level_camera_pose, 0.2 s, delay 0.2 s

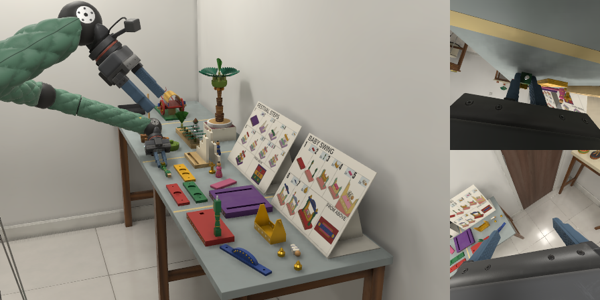R -151 274 1102, 68 73 -3, -6 1 -100, 110. L -278 850 2213, 28 58 -77, 94 0 34, 19. Base. Camera 867, 0 33 94, 100 0 0
R462569526568573497494501400110 L430712803528558423594500534019 B500500500

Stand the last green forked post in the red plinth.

R462568526 L433697798526563427594500534000
